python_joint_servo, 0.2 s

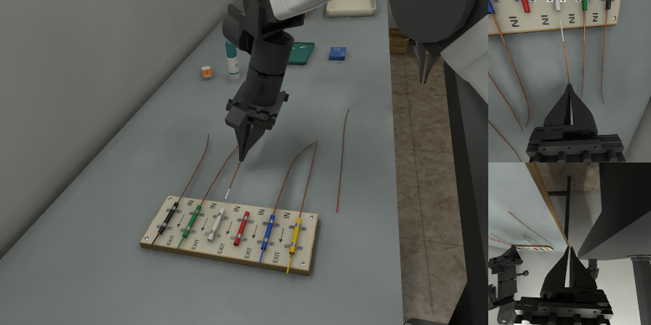R joints 6 -23 151 41 43 -74, 224 -185 880, 4 75 -67, -100 8 3, 4. L joints 37 52 64 53 101 -50, 497 56 835, 28 4 -96, 96 7 28, 1. Camera 290 520 1214, 32 -72 -61, -94 -33 -10
right.servo_j([0.110, -0.398, 2.635, 0.722, 0.744, -1.284])
right.gripper.move(0.004)
left.servo_j([0.643, 0.909, 1.109, 0.917, 1.769, -0.875])
left.gripper.move(0.001)

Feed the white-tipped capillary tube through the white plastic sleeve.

left.servo_j([0.623, 0.909, 1.109, 0.917, 1.742, -0.852])
left.gripper.move(0.000)
